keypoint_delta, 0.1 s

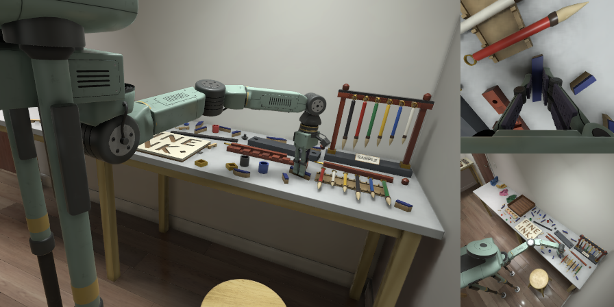R 300 414 971, 0 100 0, -71 0 -71, 17. Base. Camera 1243, 3 36 93, 100 -8 0

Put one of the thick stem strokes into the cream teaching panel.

R500497500488500488512500512
